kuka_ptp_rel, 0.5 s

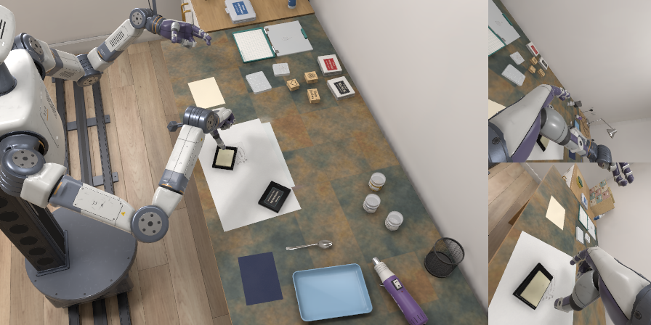R joints 62 30 -57 95 60 -68 -22, 620 -62 113, 32 -12 -94, 34 94 0, 53, tips 15 0 124, 15 93 125, 6 43 72, -10 40 63, -21 40 57. L joints 22 31 5 110 84 -55 76, 582 201 297, 16 -97 17, -95 -10 28, 96, tips 15 12 123, 23 -106 124, 6 -106 125, -10 -40 66, -21 -39 60. Torso joints 590. Base. Camera 432 -1027 1321, 15 57 -81, 97 -26 -1

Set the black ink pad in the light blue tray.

R: PTP_REL {A1 -2.24, A2 1.04, A3 -0.37, A4 0.95, A5 -1.85, A6 1.62, A7 0.90}
R: GRIP(70.9)
R: SET_thumb({thumb_x 0.2, thumb_y -12.2, thumb_z -0.3})
R: SET_index({index_x 0.1, index_y 11.9, index_z -1.0})
R: SET_ring({ring_x 0.1, ring_y -0.1, ring_z 1.5})
R: SET_little({little_x -0.6, little_y -1.0, little_z 3.0})
